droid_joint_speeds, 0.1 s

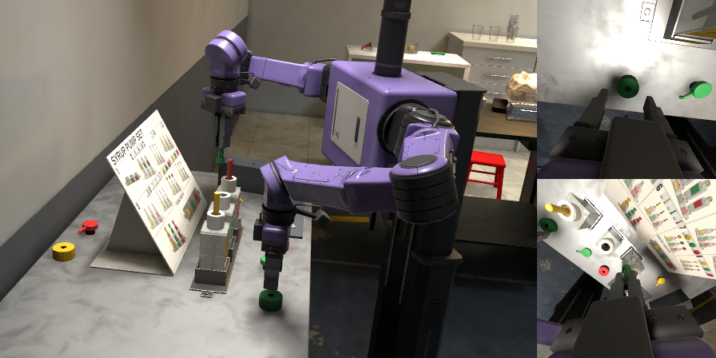R joints 93 35 104 113 -33 -132 89, 408 -76 270, 0 -1 -100, 63 -78 1, 11. L joints 97 68 64 137 -76 -89 75, 340 215 76, 0 0 -100, -36 -93 0, 66. Torso joints 760. Base. Camera 666 1301 705, -25 -90 -35, -97 24 8

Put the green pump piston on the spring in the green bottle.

[-0.18, -0.23, -0.04, -0.14, -0.28, 0.08, 0.00, 1.00, 0.00, -0.01, 0.00, 0.00, 0.01, -0.01, 0.02, 0.30, -0.001, 0.000, 0.000, 0.00]
